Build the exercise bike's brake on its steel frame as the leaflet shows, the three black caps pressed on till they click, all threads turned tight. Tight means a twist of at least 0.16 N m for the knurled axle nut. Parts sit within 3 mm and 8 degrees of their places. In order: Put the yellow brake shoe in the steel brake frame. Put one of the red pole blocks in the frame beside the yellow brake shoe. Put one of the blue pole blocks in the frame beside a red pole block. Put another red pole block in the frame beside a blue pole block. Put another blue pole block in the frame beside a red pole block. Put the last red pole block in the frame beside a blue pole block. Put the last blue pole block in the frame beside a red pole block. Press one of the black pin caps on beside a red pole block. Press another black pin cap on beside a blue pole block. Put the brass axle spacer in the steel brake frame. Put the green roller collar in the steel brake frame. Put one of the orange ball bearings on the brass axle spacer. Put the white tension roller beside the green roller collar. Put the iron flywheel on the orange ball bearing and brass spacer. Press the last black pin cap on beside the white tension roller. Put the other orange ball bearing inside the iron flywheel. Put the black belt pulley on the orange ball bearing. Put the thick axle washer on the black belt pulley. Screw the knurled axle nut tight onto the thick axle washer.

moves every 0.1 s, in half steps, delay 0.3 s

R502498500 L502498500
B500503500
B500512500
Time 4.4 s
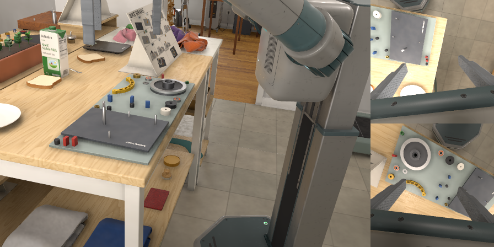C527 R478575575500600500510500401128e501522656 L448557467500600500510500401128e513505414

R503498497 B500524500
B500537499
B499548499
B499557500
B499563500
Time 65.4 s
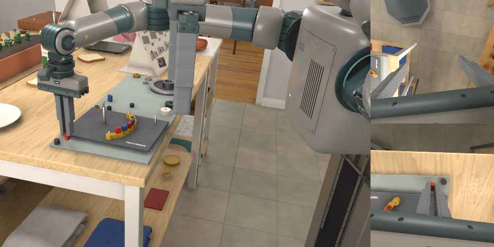C527 R425630478500600500405500531009e482554540 L501557385500600500510500400128e547505316

R622462592504464491500
R623468594504464491500
R623472594506464490500
R615492587506466490500
R603522576504470491500
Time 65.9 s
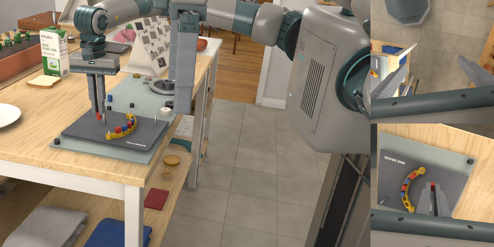C527 R444621493503600502401503511009e490546562 L501557386500600500510500400128e548505316

R576548557503478493500e536520553
R547560535
R522552516502494498500
R509532504
hold
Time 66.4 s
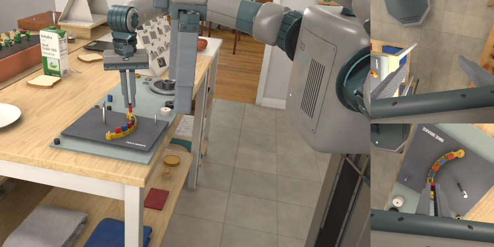C527 R466622510507600506401508488009e501547579 L501557386500600500510500400128e547505316

hold
hold
hold
R502500500
R502504500
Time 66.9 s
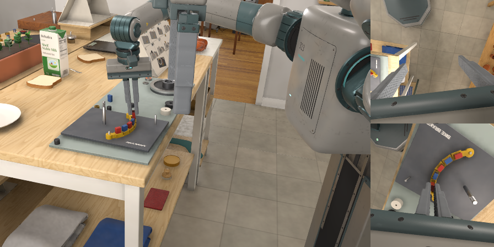C527 R467628511508599507401509486009e501549581 L501557386500600500510500400128e547505316

R503508497
R501510496
R501508494
R496506493
R496504491
R496504493
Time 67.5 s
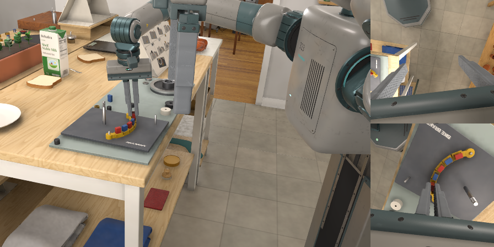C527 R467629510508599507401509486009e501550581 L501557386500600500510500400128e547505316

R499504494497500503500
R502506498493500508500
R504508499490500510500
R504506501488500513500
R507504503488500513500
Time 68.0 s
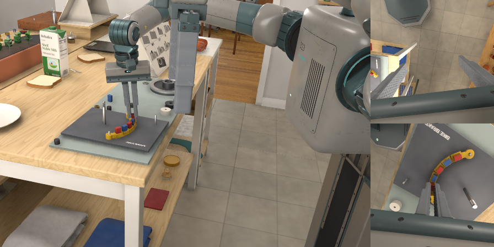C527 R467630510509599508401510487009e500550579 L501557386500600500510500400128e547505316

R507502503490500510500
hold
hold
hold
R502498500500500500510
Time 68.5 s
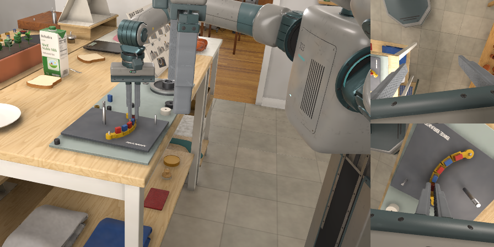C527 R467631510501600501401501486009e504552585 L501557386500600500510500400128e547505316

hold
hold
hold
R502498502
R499482506500494500500
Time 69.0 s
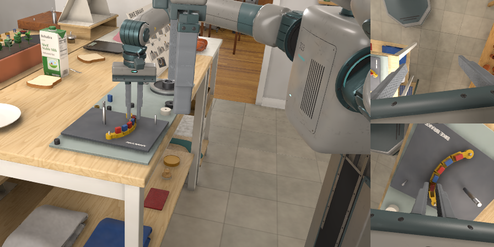C527 R468631510500600500401500486019e505552586 L501557386500600500510500400128e547505316

R495462513500488500500
R478450540500474500500
R462450568500462500500
R447464595500452500500
R438476610500446500500e534492534
R435486616500444500500
R434492619500442500500
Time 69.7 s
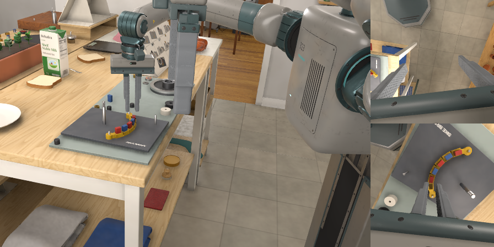C527 R465625515500600500403500475019e508550588 L501557386500600500510500400128e547505316

R434494619500442502500
R434498619500442502500
R435506615502444502500
R440514607502448502500
R453526584502456502500
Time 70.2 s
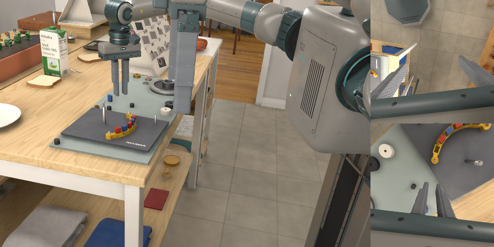C527 R452622537501600499419500441019e515550595 L501557386500600500510500400128e547505316

R467532556502468502500
R484528530
hold
R501506504500496502500
hold
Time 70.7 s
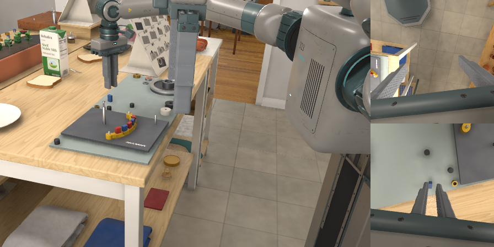C527 R440626557501600499443500418019e516552596 L501557386500600500510500400128e547505316

hold
hold
R502510498500500500503
R502522498500498500500e492504493
R502532498
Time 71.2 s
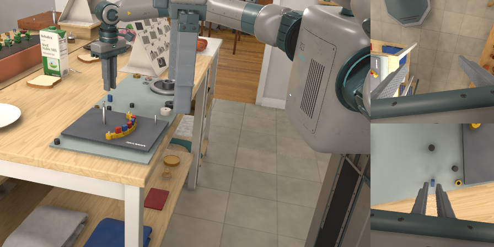C527 R440628559500600500446500416019e516553596 L501557386500600500510500400128e547505316

R502534498
R502534498
R502532500
R502522500
hold
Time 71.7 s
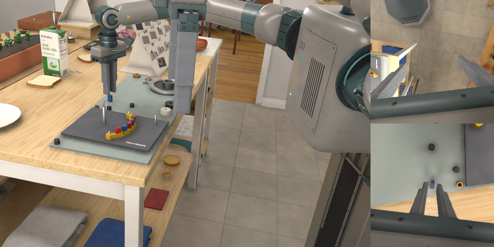C527 R439632558500600500447500415022e516554596 L501557386500600500510500400128e547504316

hold
hold
hold
hold
hold
